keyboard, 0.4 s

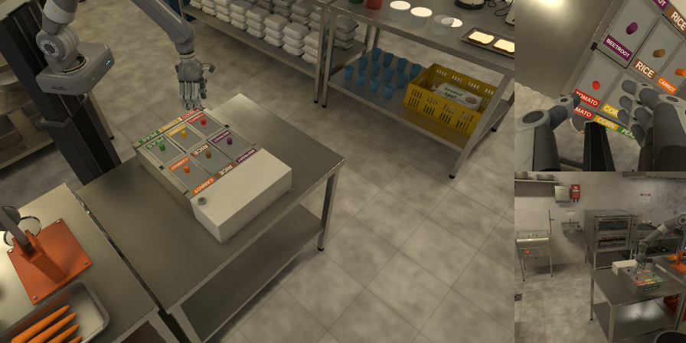R -290 884 1182, 6 99 -14, -29 -12 -95, 69, tips 0 -47 176, 30 45 178, 0 45 178, -30 45 178. Base. Camera 1929, -4 75 66, 100 5 0

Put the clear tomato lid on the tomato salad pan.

> d1 r34 z2
